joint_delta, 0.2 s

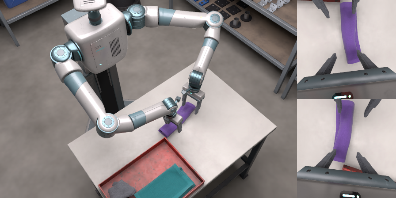R joints 75 7 -96 87 -102 74 -19, 554 105 73, -3 14 -99, 98 19 0, 85. L joints 83 53 -109 114 77 -61 -16, 524 265 73, 3 -14 -99, -98 -20 0, 85. Torso joints 791. Base. Camera 1256 -505 1690, -48 31 -82, 61 79 -6

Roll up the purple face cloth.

R512493510476518509478500 L514497509482528488475500
